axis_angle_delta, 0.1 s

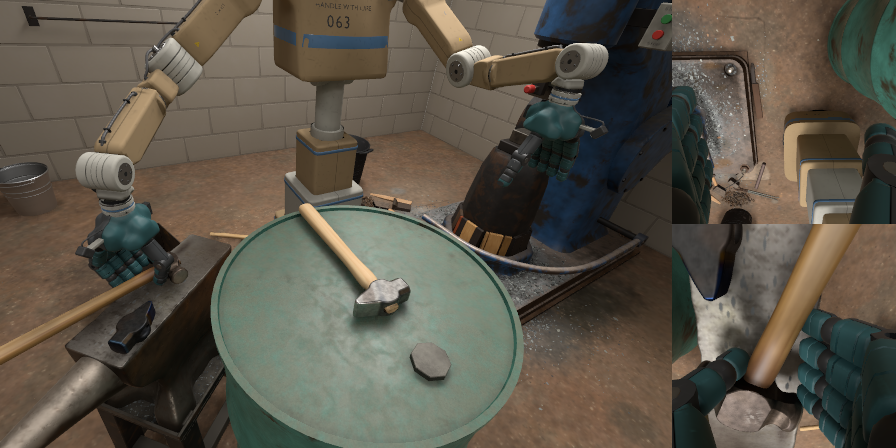R 353 -696 52, 0 -1 -100, -68 -73 0, 48, tips 0 -48 180, 43 26 183, 14 26 183, -14 26 183, -43 26 183. L 654 241 295, 0 0 -100, 0 -100 0, 156, tips 0 97 180, 43 -93 183, 14 -93 183, -14 -93 183, -43 -93 183. Camera 1063 -627 647, -68 45 -58, 50 86 9

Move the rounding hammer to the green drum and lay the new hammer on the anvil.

right position: -0.2 -0.1 1.7; rotation: 0.68 -0.32 -0.65 0.7; gripper: 3.3; thumb: 0.0 2.5 -0.5; index: 0.0 -1.2 -0.4; middle: 0.0 -1.2 -0.4; ring: 0.0 -1.2 -0.4; little: 0.0 -1.2 -0.3
left position: 0.0 0.0 0.0; rotation: -0.72 -0.68 0.13 0.1
